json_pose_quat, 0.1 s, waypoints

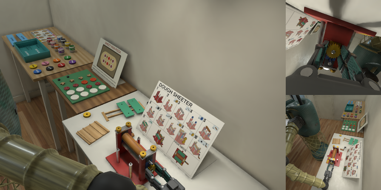R 664 -362 85, -22 97 0, -97 -22 -1, 39. Base. Camera 342 -882 913, 36 73 -58, 91 -42 3
{"arm": {"position": [0.664, -0.362, 0.085], "rotation": [0.443, -0.554, 0.438, 0.552], "gripper": 0.039}, "base": [0.000, 0.000, 0.000]}

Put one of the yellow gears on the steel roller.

{"arm": {"position": [0.663, -0.355, 0.085], "rotation": [0.439, -0.552, 0.442, 0.554], "gripper": 0.026}}
